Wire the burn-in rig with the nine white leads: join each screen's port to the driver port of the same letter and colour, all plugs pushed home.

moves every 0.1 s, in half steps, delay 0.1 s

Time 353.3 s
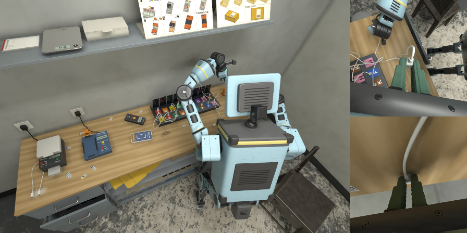C551 R678804525553579533447500585010e704722470 L607698486554584489481500402010e527688446

hold
hold
hold
hold
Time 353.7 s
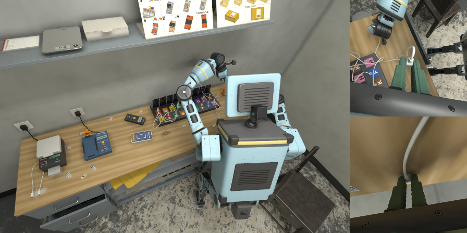C551 R678804525553579533447500585010e704722470 L607698486554584489481500402010e527688446

hold
hold
hold
hold
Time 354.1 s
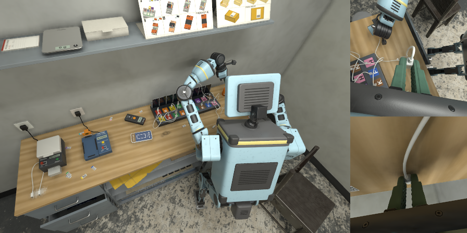C551 R678804525553579533447500585010e704722470 L607698486554584489481500402010e527688446

hold
hold
hold
hold
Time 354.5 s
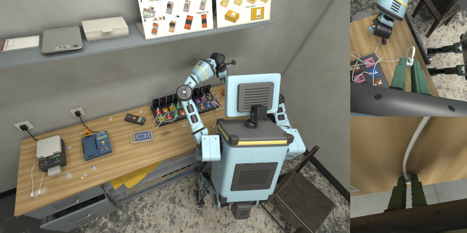C551 R678804525553579533447500585010e704722470 L607698486554584489481500402010e527688446

hold
hold
L498504502
L496510502
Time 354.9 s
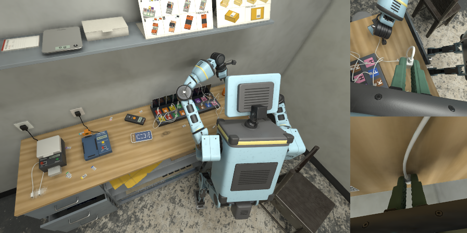C551 R678804525553579533447500585010e704722470 L607698486554584489481500402010e527688446

L493516505
L487522508
L481526508500498502500
L477528509
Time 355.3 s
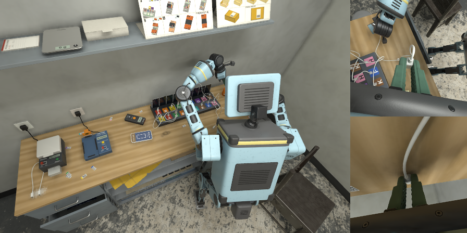C551 R678804525553579533447500585010e704722470 L606701487554584489481500402010e525691446

L471528510502496504500
L467528512500496504500
L467528512500496502500
L467528512500496502500e479510491
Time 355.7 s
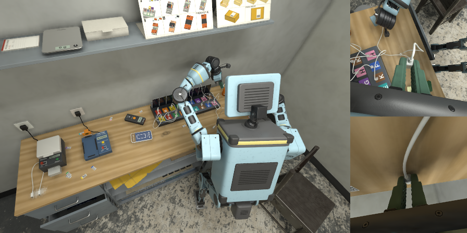C551 R678804525553579533447500585010e704722470 L600707489552585491483500401010e521694445

L467528512500496504500
L467528512
L469526512500498502500
L473524509500496502500
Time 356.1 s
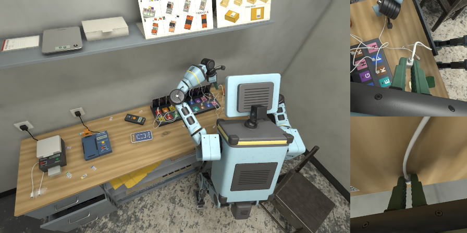C551 R678804525553579533447500585010e704722470 L592714492551586493486500401010e516697444

L481518506
L488512503500498502500
L494506503
hold
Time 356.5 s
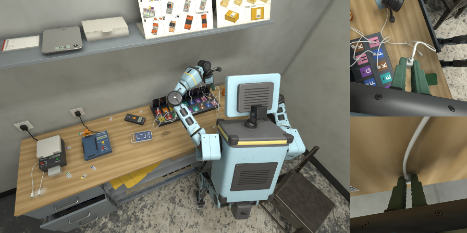C551 R678804525553579533447500585010e704722470 L588718493550586494488500401010e513699443

hold
hold
hold
hold
R500504500500500500510
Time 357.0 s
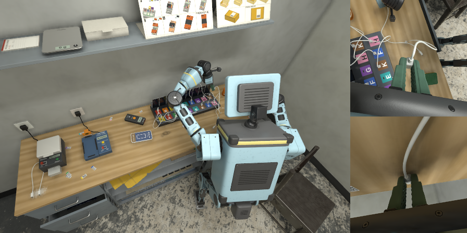C551 R678804525553579533447500585010e704722470 L588718493550587494488500401010e513699443

hold
hold
hold
hold
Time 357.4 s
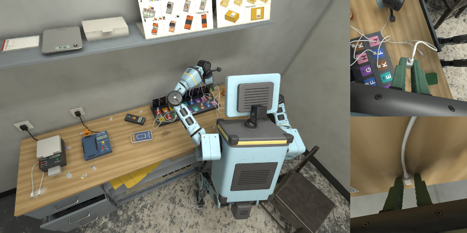C551 R678805525553578533447500585020e704722470 L588718493550587494488500401010e513699443

hold
R500494500
R498484500500500502500
R496472499499502504500
R491464495497502508497
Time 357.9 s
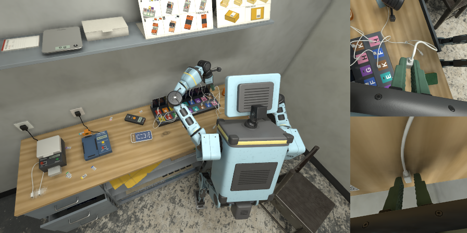C551 R678803525552579533447500585020e705721469 L588718493550587494488500401010e513699443

R478466487495506521500
R465472476490512535496
R450478468484518548500
R439482463479520557496e543500487
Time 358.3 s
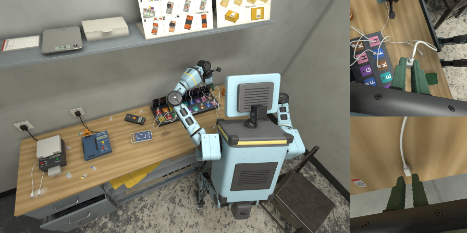C551 R673796522540587527452495588013e710718468 L588718493550587494488500401010e513699443

R435484460475522560500
R433484460473522560500
R428494459473522558500
R422504457475522556500
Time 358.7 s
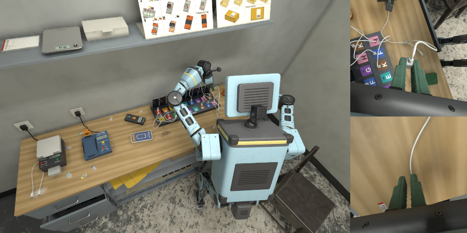C551 R659792514502600507469494595009e719720465 L588718493550587494488500401010e513699443

R414520458482522551500e517544494
R410534459488520546503e509546495
R419540464490514535503
R436538474495510525496
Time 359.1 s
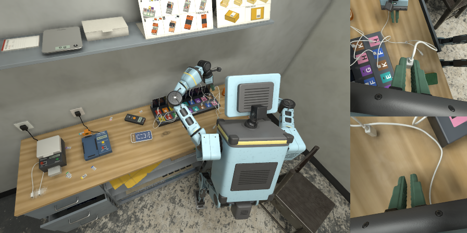C551 R640796505464593496487499599011e723730464 L588718493550587494488500401010e513699443

R454534484498506514500
R467526490
R471518494
R473512495
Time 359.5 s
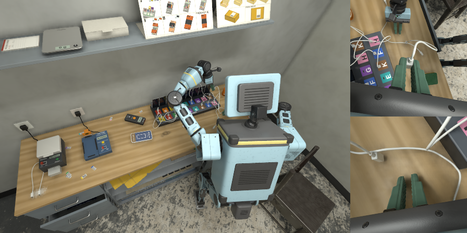C551 R629803501453588496492500600012e720737464 L588718493550587494488500401010e513699443

R471506496
R471502494e477496509
R469500492e477494509
R469500494e475494509
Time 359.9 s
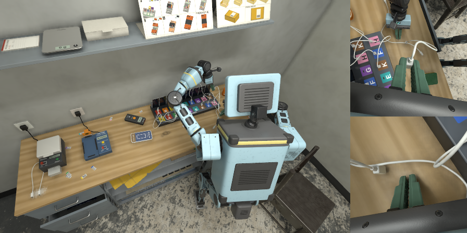C551 R623805500453588496491500600004e715738466 L588718493550587494488500401010e513699443

R469500494e477500507
R471500494e477502507
R471502494
R469500494
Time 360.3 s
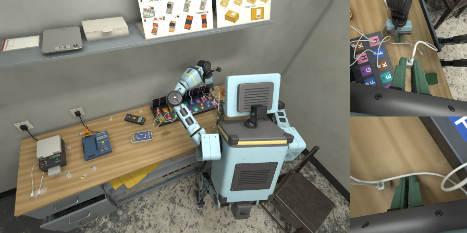C551 R616805498453588496491500600004e710737468 L588718493550587494488500401010e513699443

R469498494
R473500493
R479500495
R488500498
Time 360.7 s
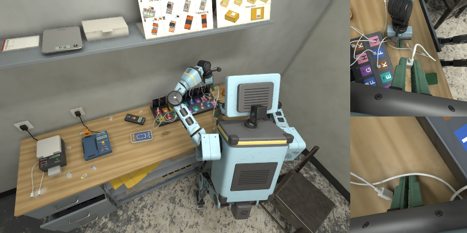C551 R610805497453588496491500600004e705738469 L588718493550587494488500401010e513699443

hold
hold
hold
hold
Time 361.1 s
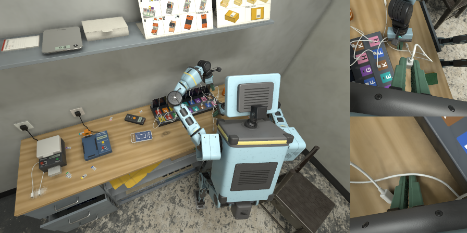C551 R608805497453588496492500600004e703738469 L588718493550587494488500401010e513699443

hold
hold
hold
R508500501
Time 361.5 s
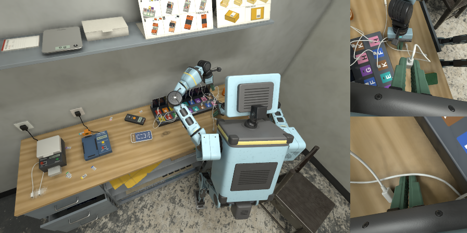C551 R608805497453588496492500600004e703738469 L588718493550587494488500401010e513699443

R520498501
R539496503
R555492507500500500506e545488490
R567484508 L506494499
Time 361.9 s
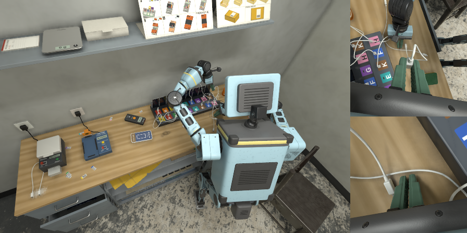C551 R613804497453588496492500600004e708738468 L588718493550587494488500401010e513699443

R575474507500500500514 L514488496
R581464506 L527476493500502498500
R581454504500504500510e567472473 L537466489e523476507
R566452496500510498500 L545460488500502498500e529470506
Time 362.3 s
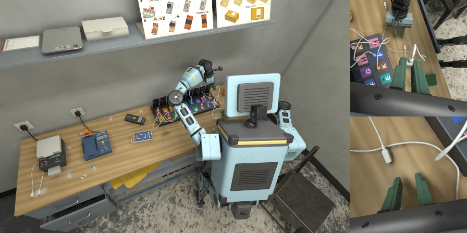C551 R629799498453588496492500600024e721735464 L591715493550586494488500401010e515698443

R545452486500518496507 L547458486500502498500
R523454475498526496500 L547460486500504498500
R508452469498530496507 L547458488
R502452466500532496500 L541456489500500498500
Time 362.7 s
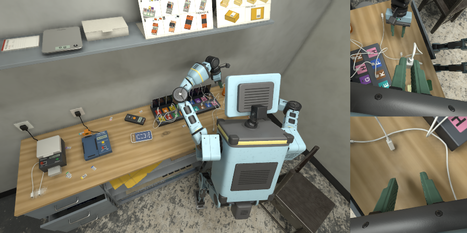C551 R639788495454589502505500600041e732727458 L601706490551586493485500401010e522692445

R500452466500534498506 L531454490500498500500
R500452466500534500500 L517452494499494504500e532464494
R500454466500534500507 L506450497501490508500
R502452466500534502500e509462489 L498448498501488508500
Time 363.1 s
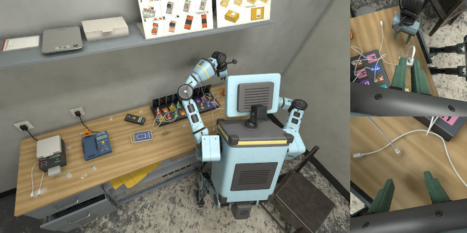C551 R640778488458590514530499595054e736719456 L608696487551586493487499401010e530686446

R502452466500534502507 L494450499501486508500
R502454466500534504500 L494452501501486508500
R502454466500534504506 L494456501501488508500
R502454468500532504500 L496466500501492508500
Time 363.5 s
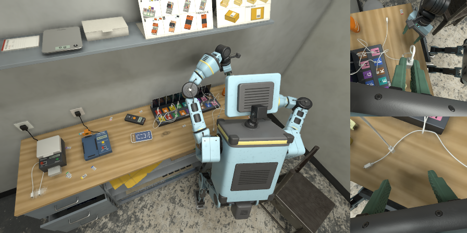C551 R640767480462589526554499584068e737712453 L607685487546589498497500400010e535678443

R500460470501528506500 L498478498500494504500
R499470478501522506500
R500480486500514502500 L498498500500500500500
R499492492500506500500e496486499
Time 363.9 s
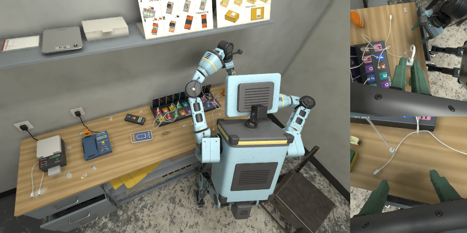C551 R640758474465587535571500571074e737707452 L606680487543590501502500400010e539675441

R500498498500502500503
hold
hold
hold
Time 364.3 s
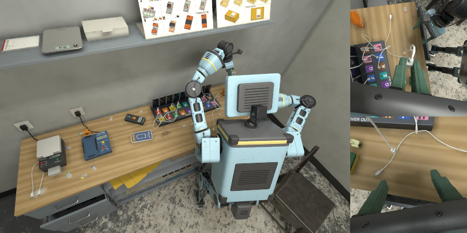C551 R640757473466587536573500569077e737705452 L606680487542591501502500400010e539675442

hold
hold
hold
hold
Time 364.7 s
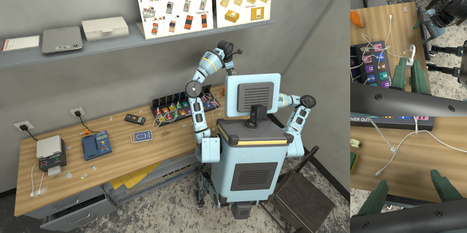C551 R640757473466587536573500569077e737705452 L606680487542591501502500400010e539675442

R494506501500504500500
R484514502500510502497
R472524503500518502500
R464534504500524502500
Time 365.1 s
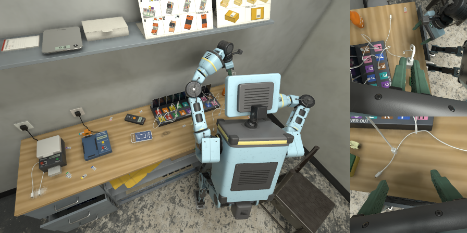C551 R639759474466586537575501566074e735705453 L606680487542591501502500400010e539675442

R458542505502528502500
R454544506502530504496
R454544506503532506500
R457544507503532506500e419522532
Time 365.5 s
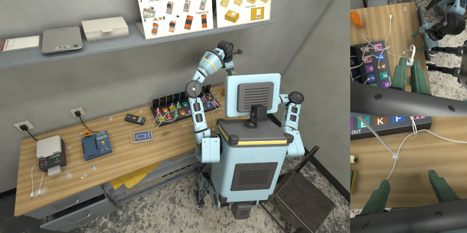C551 R630767475473585545587501549070e720707462 L606680487542591501502500400010e539675442

R456540505505528505500e425520528
R460536505505524505500e430522521
R472528503503520506500 Le500494496
R482518502502512504497
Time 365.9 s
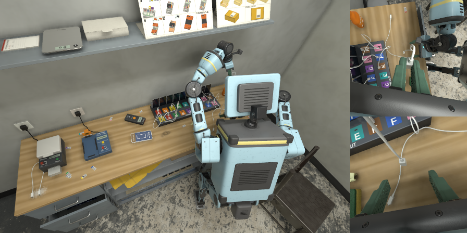C551 R620776476480583552595504530070e704712468 L606680487543591501502500400010e539675442

R492508501502506502500
hold
hold
hold
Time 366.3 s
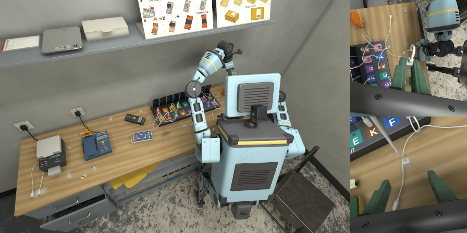C551 R618779477482582555597505523067e699714470 L606680487543590501502500400010e539674441

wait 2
R499504504500500500495
R495512511500498500481
R494520519
R493522525498498500489
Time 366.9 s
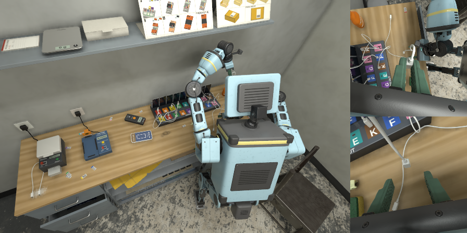C551 R618780478482582555597505524048e699715470 L606680487543591501502500400010e539674441

R491520527
R493514527500500500492
R493508523
R495504521500500502497
